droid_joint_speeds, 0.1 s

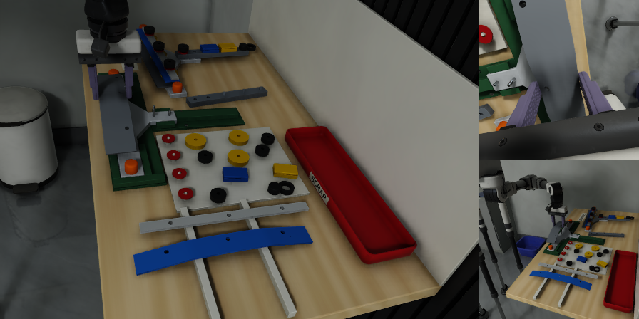R joints -95 85 90 136 93 93 47, 539 145 78, 0 -2 -100, -100 -2 0, 52. Torso joints 638. Base. Camera 512 -601 536, 31 71 -64, 95 -29 15

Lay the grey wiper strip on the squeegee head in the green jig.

[-0.01, -0.04, 0.10, 0.00, 0.10, -0.04, 0.01, 0.53, 0.000, 0.000, 0.000, 0.00]
